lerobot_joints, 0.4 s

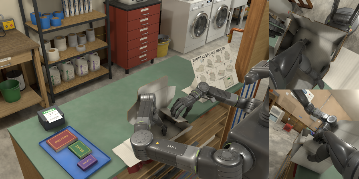R joints 45 43 -40 93 120 -63 -66, 456 -101 950, 2 58 -81, 3 81 58, 67, tips 15 9 125, 21 89 125, 4 92 125, -12 87 122, -27 90 109. L joints 80 20 -79 74 89 -87 -66, 510 75 894, 20 35 -92, 43 81 40, 96, tips 15 37 106, 21 -130 107, 4 -130 108, -13 -131 104, -31 -125 83. Torso joints 289. Base. Camera -196 867 1869, 61 -58 -54, -68 -73 1
{"right_j1.pos": 44.6, "right_j2.pos": 43.3, "right_j3.pos": -40.2, "right_j4.pos": 93.2, "right_j5.pos": 120.1, "right_j6.pos": -63.2, "right_j7.pos": -65.7, "right_grip.pos": 70, "right_thumb_x.pos": 15.2, "right_thumb_y.pos": 8.9, "right_thumb_z.pos": 124.6, "right_index_x.pos": 21.1, "right_index_y.pos": 89.4, "right_index_z.pos": 125.4, "right_middle_x.pos": 4.0, "right_middle_y.pos": 92.1, "right_middle_z.pos": 125.2, "right_ring_x.pos": -12.3, "right_ring_y.pos": 87.5, "right_ring_z.pos": 121.6, "right_little_x.pos": -27.0, "right_little_y.pos": 89.6, "right_little_z.pos": 109.0, "left_j1.pos": 80.1, "left_j2.pos": 19.6, "left_j3.pos": -79.1, "left_j4.pos": 73.6, "left_j5.pos": 89.0, "left_j6.pos": -86.9, "left_j7.pos": -65.7, "left_grip.pos": 100, "left_thumb_x.pos": 14.8, "left_thumb_y.pos": 36.5, "left_thumb_z.pos": 106.0, "left_index_x.pos": 20.8, "left_index_y.pos": -129.9, "left_index_z.pos": 106.7, "left_middle_x.pos": 3.9, "left_middle_y.pos": -130.3, "left_middle_z.pos": 108.4, "left_ring_x.pos": -12.6, "left_ring_y.pos": -130.8, "left_ring_z.pos": 104.3, "left_little_x.pos": -30.7, "left_little_y.pos": -125.2, "left_little_z.pos": 83.2, "t1.pos": 288.9, "forward.pos": 0.0, "left.pos": 0.0, "turn_left.pos": 0.0}

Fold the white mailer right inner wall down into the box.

{"right_j1.pos": 44.1, "right_j2.pos": 43.1, "right_j3.pos": -39.8, "right_j4.pos": 92.9, "right_j5.pos": 120.5, "right_j6.pos": -63.1, "right_j7.pos": -66.3, "right_grip.pos": 41, "right_thumb_x.pos": 15.3, "right_thumb_y.pos": 21.5, "right_thumb_z.pos": 123.9, "right_index_x.pos": 20.9, "right_index_y.pos": 81.0, "right_index_z.pos": 125.5, "right_middle_x.pos": 4.1, "right_middle_y.pos": 82.3, "right_middle_z.pos": 124.6, "right_ring_x.pos": -12.3, "right_ring_y.pos": 81.9, "right_ring_z.pos": 121.7, "right_little_x.pos": -27.5, "right_little_y.pos": 83.9, "right_little_z.pos": 109.2, "left_j1.pos": 79.9, "left_j2.pos": 19.3, "left_j3.pos": -80.1, "left_j4.pos": 73.5, "left_j5.pos": 87.9, "left_j6.pos": -87.0, "left_j7.pos": -65.5, "left_grip.pos": 100, "left_thumb_x.pos": 14.3, "left_thumb_y.pos": 34.9, "left_thumb_z.pos": 107.4, "left_index_x.pos": 20.6, "left_index_y.pos": -130.3, "left_index_z.pos": 107.4, "left_middle_x.pos": 4.2, "left_middle_y.pos": -130.7, "left_middle_z.pos": 109.7, "left_ring_x.pos": -12.5, "left_ring_y.pos": -130.8, "left_ring_z.pos": 104.3, "left_little_x.pos": -30.7, "left_little_y.pos": -125.2, "left_little_z.pos": 83.2, "t1.pos": 288.4, "forward.pos": 0.0, "left.pos": 0.0, "turn_left.pos": 0.0}
